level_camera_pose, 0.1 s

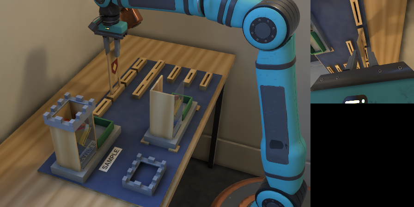R -154 645 1174, 0 100 0, -93 0 37, 28. Camera 842, 0 60 80, 100 0 0
R461661544500600500407500537028

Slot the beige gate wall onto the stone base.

R461661544500600500407500537003
